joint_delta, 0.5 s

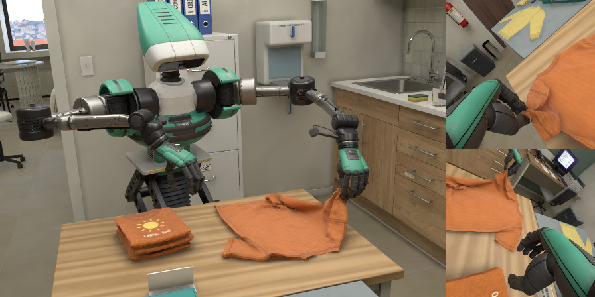R joints 107 71 -94 121 -90 55 -173, 472 -171 182, 0 0 -100, 72 70 0, 46, tips 15 16 124, 21 77 125, 4 78 125, -13 78 122, -28 80 109. L joints 102 53 -103 75 103 -45 -5, 642 271 107, -4 -7 -100, -90 43 1, 0, tips 16 -36 125, 22 -51 126, 6 -50 126, -13 -47 122, -28 -49 109. Torso joints 229. Base. Camera 1564 -676 641, -83 48 -28, 51 86 -4

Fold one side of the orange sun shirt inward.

R500500500500500500500501t500500500i500500500m500500500r500500500l500500500 L503492499508489498511500t503463481i497522489m499510494r500499500l500499500
